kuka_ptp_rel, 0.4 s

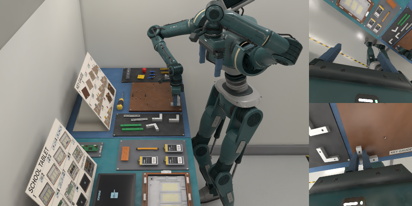R joints 69 42 -112 128 53 -73 114, 266 -137 40, 0 0 -100, -33 -95 0, 13. L joints 159 61 -126 93 -58 115 -151, 360 379 521, 0 0 -100, 0 -100 0, 110. Torso joints 472. Base. Camera 960 1428 1109, -29 -80 -53, -94 34 0

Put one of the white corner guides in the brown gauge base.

R: PTP_REL {A1 -1.81, A2 -0.68, A3 -0.36, A4 -1.37, A5 -1.79, A6 0.64, A7 1.23}
R: GRIP(0.4)
